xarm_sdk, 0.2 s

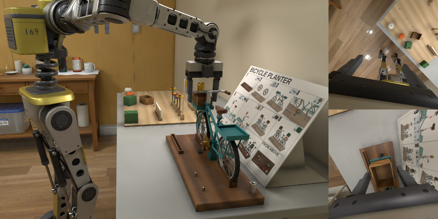R 303 -591 181, 0 1 -100, 86 -50 0, 74. L 355 197 381, 0 0 -100, 0 -100 0, 110. Base. Camera -334 -1144 404, 62 73 -30, 76 -65 1
right.set_servo_cartesian([303.0, -590.7, 181.5, -179.8, -0.2, 59.8])
right.set_gripper_position(574)
left.set_servo_cartesian([354.5, 196.9, 381.2, -180.0, 0.0, 0.1])
left.set_gripper_position(850)
base.move(0.0, 0.0, 0.0)

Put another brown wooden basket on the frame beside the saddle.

right.set_servo_cartesian([302.8, -590.7, 183.0, -180.0, -0.4, 59.8])
left.set_servo_cartesian([354.4, 197.1, 381.4, -180.0, 0.0, 0.1])
